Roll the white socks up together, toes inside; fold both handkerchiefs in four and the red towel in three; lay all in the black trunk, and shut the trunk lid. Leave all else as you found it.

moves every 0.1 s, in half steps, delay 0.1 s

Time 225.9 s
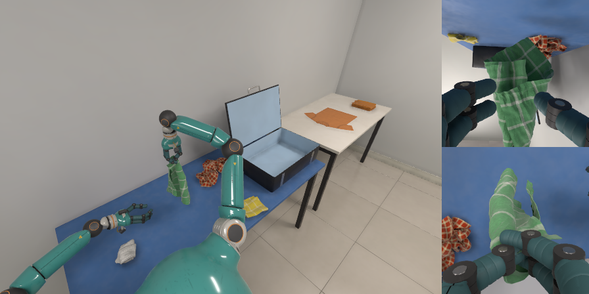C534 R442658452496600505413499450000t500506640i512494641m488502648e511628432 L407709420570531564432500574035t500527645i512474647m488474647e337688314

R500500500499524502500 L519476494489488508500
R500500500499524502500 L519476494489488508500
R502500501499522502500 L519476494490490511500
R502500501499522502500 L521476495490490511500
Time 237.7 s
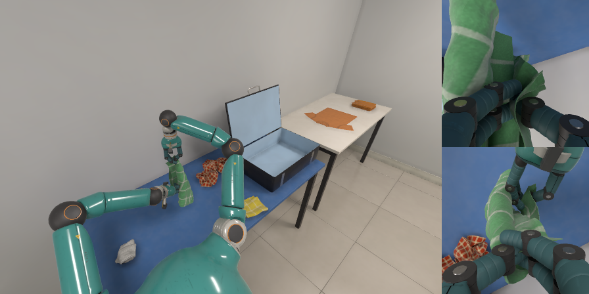C534 R442658452496600505402497483000t500506640i512494641m488502648e511627432 L437699449514557581401500517000t500503644i512498648m488498646e384632352

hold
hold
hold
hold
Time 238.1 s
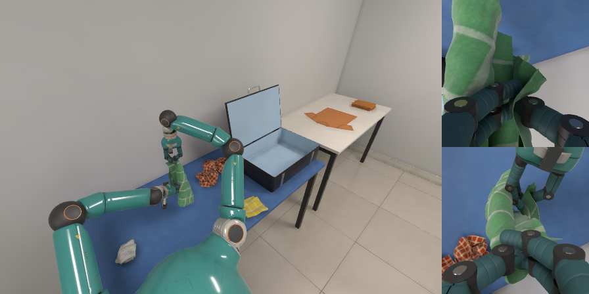C534 R442658452496600505402497483000t500506640i512494641m488502648e511627432 L436699449514557581401500517000t500502644i512498648m488498646e384632352

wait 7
R500506500500482500500 L491498491500516500500e464512488
R500510500499464497500 L480496483500532500500e444512473
R497512501497458496500 L472496481500540500500
R497512501497456496500 L474498480500540500500e508456463
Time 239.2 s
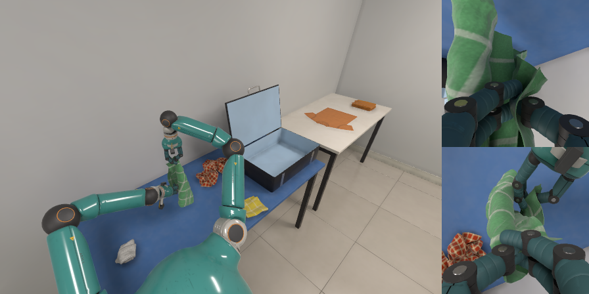C534 R442659452496600505405497470000t500506640i512494641m488502648e511628432 L435698447523557579404500528000t500502644i512498647m488498646e378634349

R502510501499456497500e498504504 L478492482500540500500
R504510500499458497500e499502502 L478488482500540500500
R503510499499458497500 L475486483501538498500e534470491
R497514501497458496500 L474496480498540499500e492502498
